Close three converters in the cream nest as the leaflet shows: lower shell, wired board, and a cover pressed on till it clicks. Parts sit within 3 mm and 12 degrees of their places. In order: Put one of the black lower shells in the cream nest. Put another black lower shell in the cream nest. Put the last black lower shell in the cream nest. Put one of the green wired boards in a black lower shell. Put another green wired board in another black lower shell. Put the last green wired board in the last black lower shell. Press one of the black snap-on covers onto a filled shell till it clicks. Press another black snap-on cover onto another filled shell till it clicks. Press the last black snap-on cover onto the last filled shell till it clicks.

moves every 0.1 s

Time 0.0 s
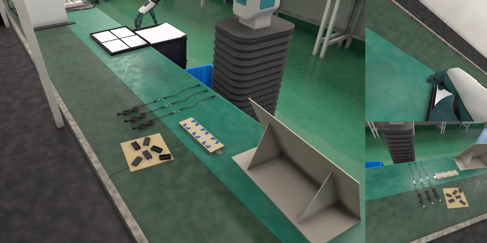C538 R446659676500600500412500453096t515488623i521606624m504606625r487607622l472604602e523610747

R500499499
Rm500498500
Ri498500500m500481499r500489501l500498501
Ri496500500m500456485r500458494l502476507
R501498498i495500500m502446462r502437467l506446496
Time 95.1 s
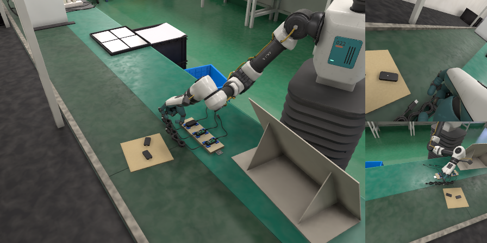C538 R489689483484598492414490550019t517523606i517571608m507543574r490540566l478539559e566671534

hold
R502498501
hold
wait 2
B499499501
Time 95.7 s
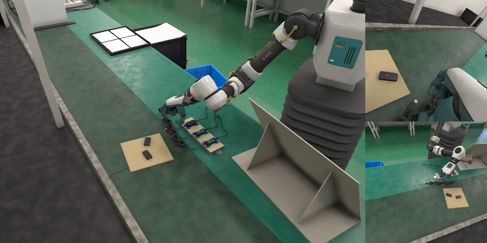C538 R489689483484598492414490550019t517523606i517571608m507543574r490540566l478539559e566671534

B497497504
B494493508
B490488513
B487484517
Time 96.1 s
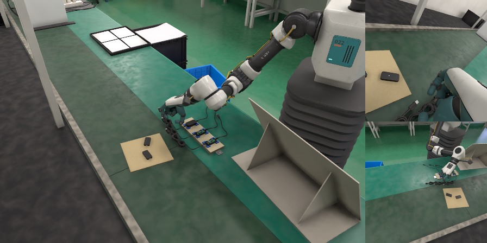C538 R488689483484598492413490548019t517523606i517571608m507543574r490540566l478539559e565671536

B484481521
B482478525
B479475529
B476471532
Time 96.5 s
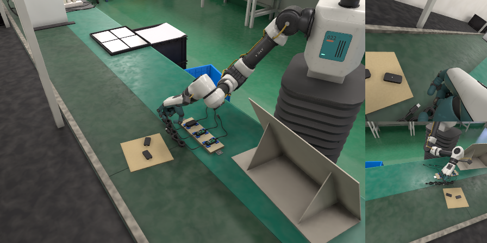C538 R486689482485598490409490541019t517523606i517571608m507543574r490540566l478539559e559671541

B474468535
B473466537
B471464539
B470462542
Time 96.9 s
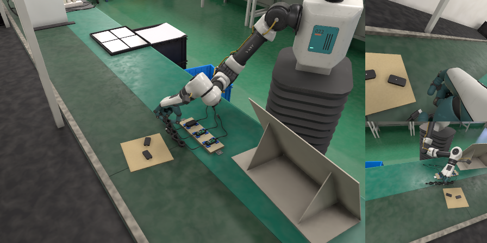C538 R484689481486598489406490532019t517523606i517571608m507543574r490540566l478539559e550671547

B469461543
B469460543
B469460543
B468460544
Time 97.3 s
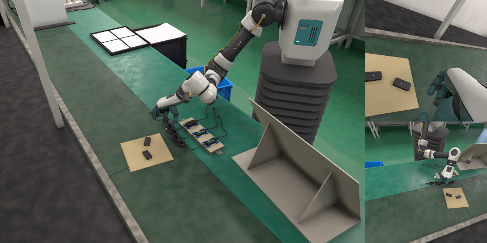C538 R481689480487598487403490520019t517523606i517571608m507543574r490540566l478539559e538671553

B468461544
B470462542
B471463540
B472465539
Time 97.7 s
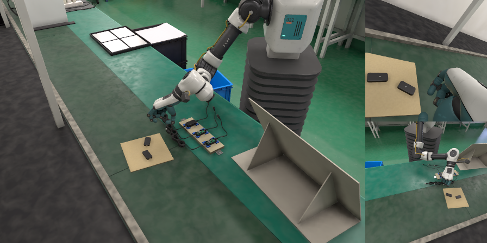C538 R478689478489598486401490506019t517523606i517571608m507543574r490540566l478539559e526671558

B474468536
B476470533
B478473530
B480476527
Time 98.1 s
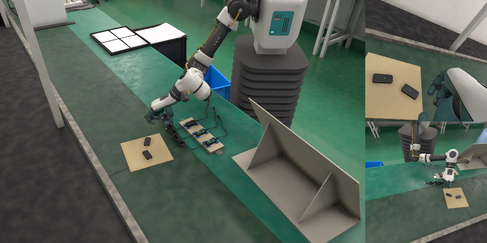C538 R476689476490598484401490497019t517523606i517571608m507543574r490540566l478539559e516671560

B483479523
B486483519
B489487515
B492491510
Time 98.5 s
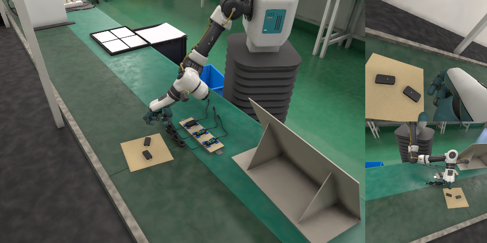C538 R475689475491598484401490491019t517523606i517571608m507543574r490540566l478539559e510671561

B496495505
hold
hold
hold
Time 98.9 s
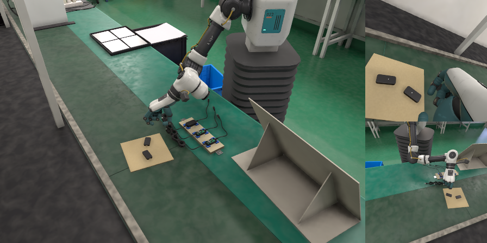C538 R475689475491598484401490491019t517523606i517571608m507543574r490540566l478539559e509671562

hold
hold
R497501491502495500500
R494504479504489500500
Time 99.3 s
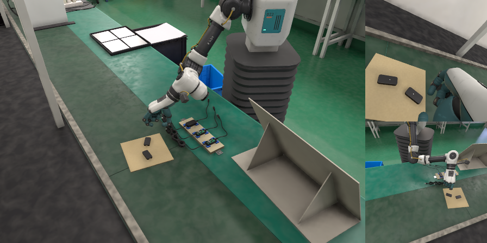C538 R474690473492599486401490486019t517523606i517571608m507543574r490540566l478539559e509671561

R492507469506483499500
R490509465506480499500
R489509463506480500500
R490509465506481500500
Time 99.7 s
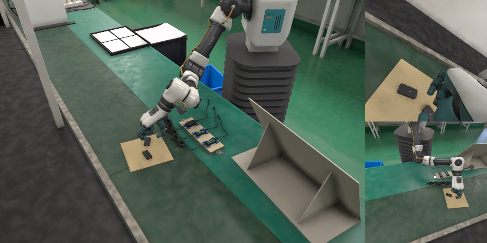C538 R470694460496600493407493463019t517523606i517571608m507543574r490540566l478539559e511668550

R493507471505484500500
R494504478504487500500
R497501488
R500499496500497500500
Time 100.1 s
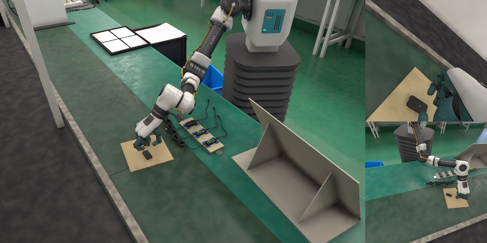C538 R468697451497600499415497447019t517523606i517571608m507543574r490540566l478539559e513665541

hold
hold
R498505500
R496513499
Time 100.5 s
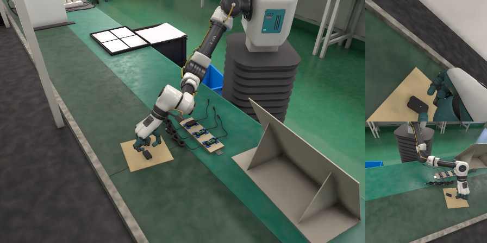C538 R467699450497600498416497446019t517523606i517571608m507543574r490540566l478539559e513665541

R496518499
R497517500
R499513501
R500509501
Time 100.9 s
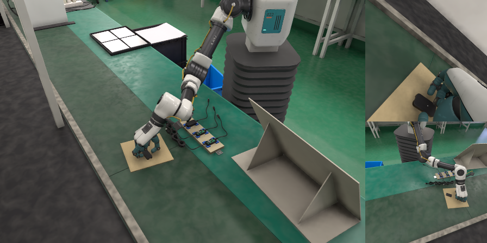C538 R466706450497600498416497446019t517523606i517571608m507543574r490540566l478539559e514666541

R501505501
hold
R501498501
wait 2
Rt501505500i501495500
R501497501
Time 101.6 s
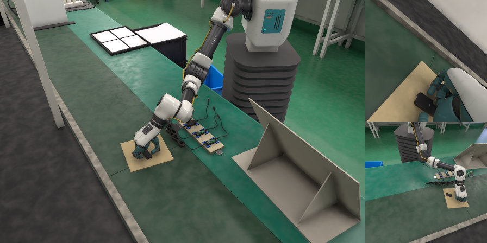C538 R466707450497600498416497446017t517524606i517570608m507543574r490540566l478539559e515666541

Ri501495500
Ri500495500
R500497501t500501500i500495500
Rt500498500i500499500
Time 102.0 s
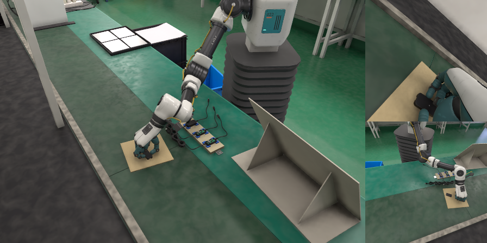C538 R466707450497600498416497446011t518528606i518564608m507543574r490540566l478539559e515666541

Rt500501499i501499499m500500499r500501499l500500499
Ri501498498m500500497r500500497l501500497
Rt500505499i500496499
R501497501i500496499m500500497r500500497l501501497
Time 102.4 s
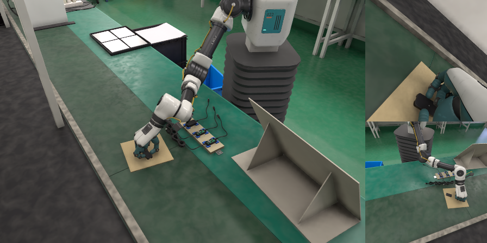C538 R466707450497600498416497446010t517528606i518563607m507543571r490540563l479539557e515666541

R501495501m500500497r500500497
R501492501m500500497r500500497l500500498
R501490501i501495498m500500497r500500497l500500498
R505487501500498500500m500500497
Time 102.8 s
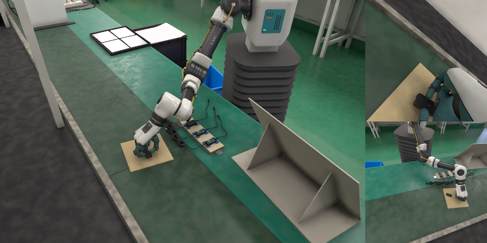C538 R466705450497600498416497446010t517529607i518563608m507543568r490540560l479540554e514665541

R511482502500493500500
R520478504500487501500m500501498r500501499l500501499
R529477507500481501500
R537479508500475500500
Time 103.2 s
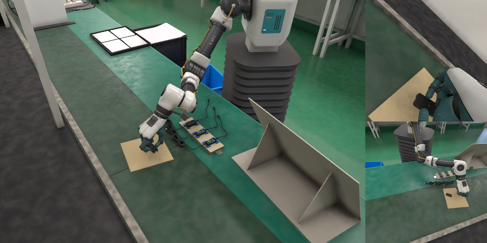C538 R473697451496600498426496433010t518529607i518563608m507544565r490541558l479541553e512667546

R542481508500472499500r499501499
R544483508500470499500
R545486508500469499500
R545490508500470500500
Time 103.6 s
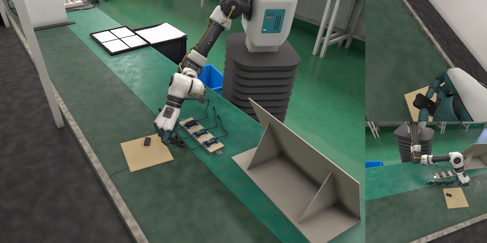C538 R490691454498600497460496409010t518529607i518563608m507544565r490541558l478541552e508668555

R546493507500470500500
R546497507500469499500
R546500508500469499500
R546504508500469499500
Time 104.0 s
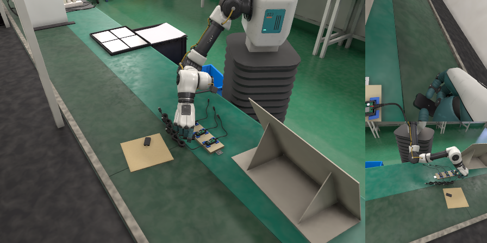C538 R509690457499600496502496400010t518529607i518563608m507544565r490541558l478541552e508669559

R546507508500469499500
R542510507500471499500
R538512506500475500500
R533512505500479500500
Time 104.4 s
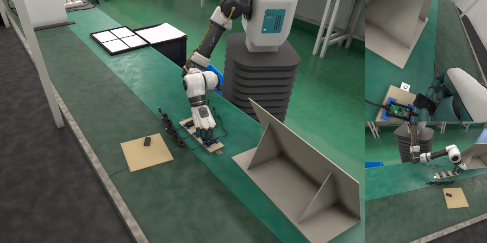C538 R526694460500600496541496409010t518529607i518563608m507544565r490541558l478541552e515673558

R526510505500483499500
R517507504500488499500
R509503502
hold
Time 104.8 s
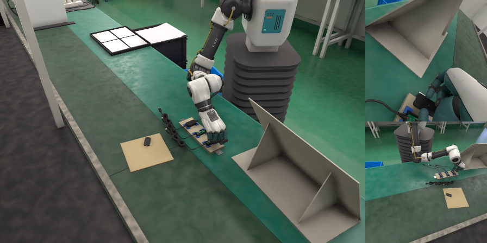C538 R533698461502600496557496418010t518529607i518563608m507544565r490541558l478541552e519675557

hold
hold
R497500504501500500500
R494502507501499499500
R491503510
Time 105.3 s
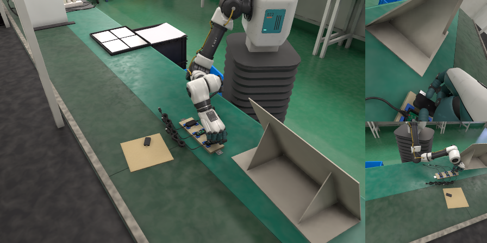C538 R532699463502600497557497418010t518529607i518563608m507544565r490541558l478541552e517675558

R490503511500499499500
R492504510501500499500
R495504506501500499500
R499504503
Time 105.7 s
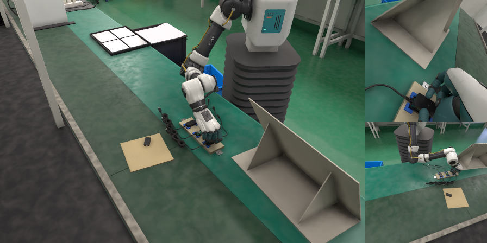C538 R529701466504600498557497418010t518529607i518563608m507544565r490541558l478541552e511672563

R500503501
hold
R501500501
hold
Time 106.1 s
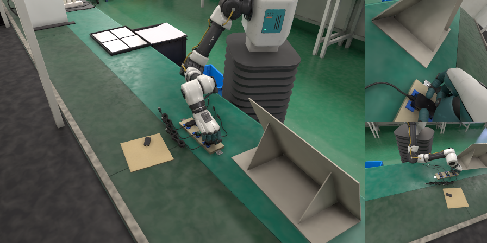C538 R529702466504600498557496418010t518529607i518563608m507544565r490541558l478541552e511672563

hold
hold
R501500501t500508496i501491496m500500501r500501500
R501503501t501515492i503484491l500500501
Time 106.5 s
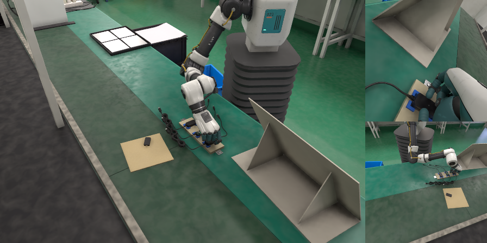C538 R529702466504600498557496418010t518529607i518564608m507544565r490542558l478541552e511672563

R501506501t502522488i505478486l501500500
R501507501m500500499r500501499l500500499
R501509501m500500498r500501498
Rl500501499
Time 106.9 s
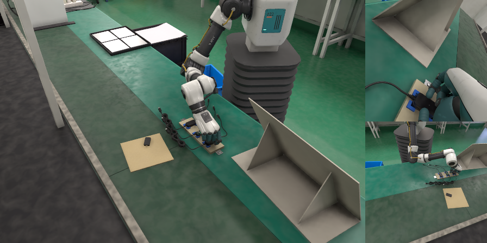C538 R529703466504600497557496418010t518529606i518564608m507544564r490543557l478541552e512673563

R500510501m500501498
hold
R501510501
hold
hold
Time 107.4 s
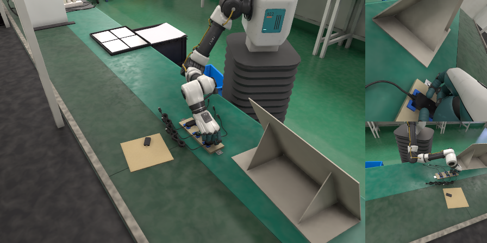C538 R529703466503600497558496418010t518529606i518564608m507545563r490543556l478542551e512673563

R500499500501500500500t501512495i503486494
R500498501t500501500i500498500
Rt500498500i500502500
R501498501t499495500i499504499
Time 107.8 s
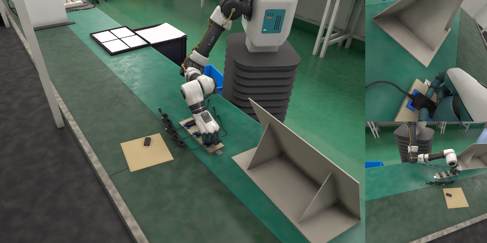C538 R528703466504600498558496418011t518529606i518564608m507545563r490543556l478542551e511672563

R501497501t499492501i499508500m500499502r500499502l500499501
R501494501t499495500i499506500m500498506r500498503l500498504
R501491501t499499500m500498507r500497504l501498505
R500488500500499500500m500499507r500499506l500500503
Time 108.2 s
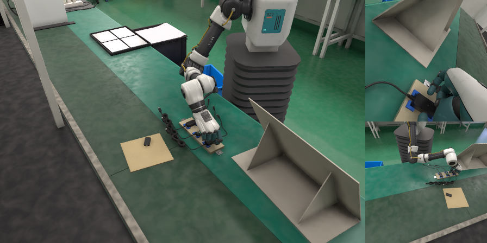C538 R528701466504600498558496418020t517522607i517572608m507543568r490541560l478540555e510672563

R495485500500497501500i500499500m500500505l500500503
R488483499499493502500m500501504r500500504
R479482498498488503500
R471482498497483503500r500500502l501500501
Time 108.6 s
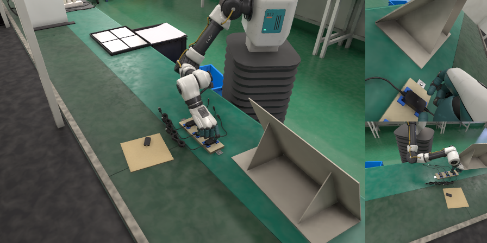C538 R524695466501600497565497424019t516523607i517571608m507544574r490540565l478540558e503667561

R465480497497480504500
R463479496497479505500
R465480497497480505500l500499501
R469483498497482504500
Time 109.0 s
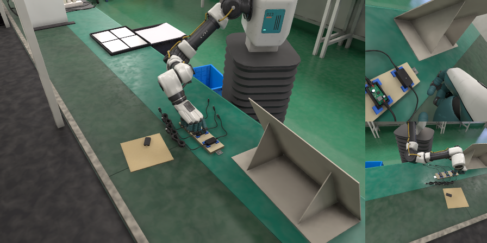C538 R510689464497600493583499444019t516523607i517571608m507544574r490540566l479540559e492654556

R476486498497485503500
R482488499498489502500
R490493500499494501500
R497497501500498501500
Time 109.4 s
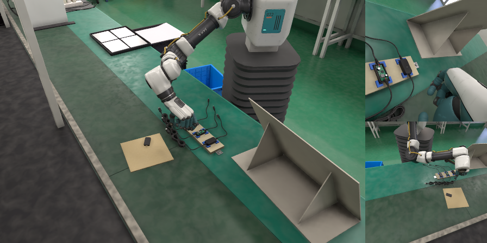C538 R500684463495599489592500461019t516523607i517571608m507544574r490540566l478539559e490650552

hold
hold
hold
R501497500
Re497501499
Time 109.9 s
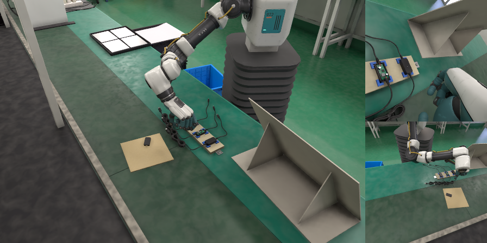C538 R500684463495599489592501461019t516523607i517571608m507544574r490540566l478539559e490650552

Re494504500
Re491506500
R500498501e491505500
Re493504500
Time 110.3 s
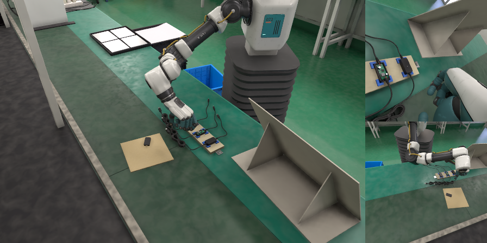C538 R500684463494599489592501461019t516523607i517571608m507544574r490540566l478539559e488652552

hold
hold
hold
hold
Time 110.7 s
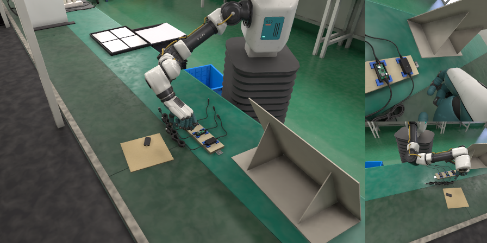C538 R500684463494599489592501461019t516523607i517571608m507544574r490540566l478539559e487652552

hold
hold
R489502503497497500500
R476506505494494501500
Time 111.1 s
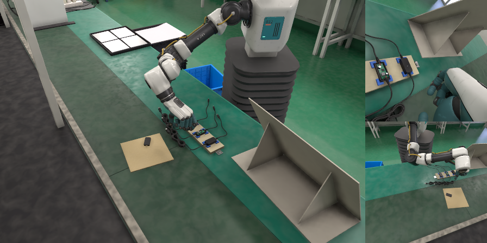C538 R500684463495599489592500462019t516523607i517571608m507544574r490540566l478539559e486651553

R464511508492492501500
R458513509491490501500
R452514509489489501500
R449515509488488501500
